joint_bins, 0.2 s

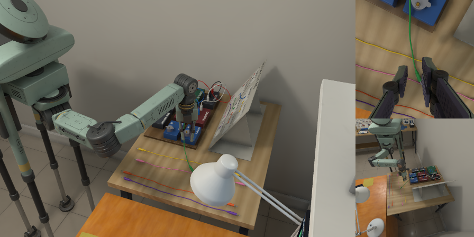R joints 18 102 -78 93 -79 100 -49, 691 263 130, 4 0 -100, 80 59 3, 21. Torso joints 581. Base. Camera 1243 -664 1059, -43 66 -61, 84 54 0

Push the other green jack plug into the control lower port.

137 121 117 118 124 121 62 45 129 128 128 128
